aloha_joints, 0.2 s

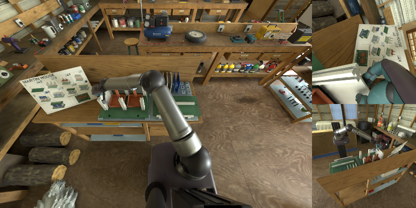R joints -31 65 35 60 -35 18 -37, 537 585 164, 44 8 -89, -7 100 6, 17, tips 15 31 125, 21 64 126, 6 62 125, -10 41 60, -21 37 59. Torso joints 795. Base. Head 0 56. Camera 14 157 808, 56 0 -83, 0 -100 0
[-0.548, 1.131, 0.619, 1.042, -0.618, 0.306, -0.653, 0.17, 0.015, 0.031, 0.125, 0.021, 0.064, 0.126, 0.006, 0.062, 0.125, -0.010, 0.041, 0.060, -0.021, 0.037, 0.059, 0.795, 0.000, 0.000, 0.000, 0.000, 0.977]

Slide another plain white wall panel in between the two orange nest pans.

[-0.547, 1.127, 0.622, 1.042, -0.617, 0.310, -0.654, 0.16, 0.015, 0.032, 0.124, 0.023, 0.062, 0.126, 0.006, 0.062, 0.125, -0.010, 0.041, 0.064, -0.021, 0.038, 0.059, 0.795, 0.000, 0.000, 0.000, 0.000, 0.977]
